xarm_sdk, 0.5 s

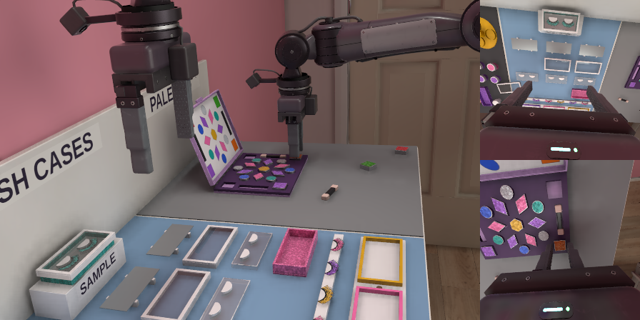R 414 -291 32, 0 0 -100, -1 -100 0, 29. L 470 201 208, 0 0 -100, 0 -100 0, 110. Base. Camera 212 715 391, 29 -89 -35, -96 -29 -7
right.set_servo_cartesian([414.2, -290.8, 31.7, 179.9, 0.1, -0.3])
right.set_gripper_position(225)
left.set_servo_cartesian([469.7, 201.2, 208.2, 179.9, 0.2, 0.0])
left.set_gripper_position(850)
base.move(0.0, 0.0, 0.0)

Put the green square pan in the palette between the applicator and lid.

right.set_servo_cartesian([299.0, -276.0, 41.2, 179.9, -2.0, -23.8])
right.set_gripper_position(264)
left.set_servo_cartesian([468.6, 201.5, 208.6, 180.0, 0.1, 0.0])
base.move(0.0, -0.1, 0.0)
